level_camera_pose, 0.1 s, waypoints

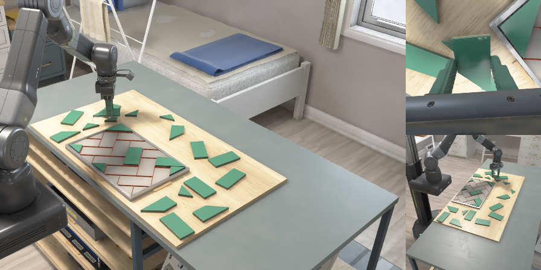R -325 898 1640, 0 100 1, 9 1 -100, 49. Base. Camera 970, 2 52 85, 100 -3 0
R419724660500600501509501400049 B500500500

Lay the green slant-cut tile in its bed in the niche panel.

R409725631500600500508500400045 B499500500
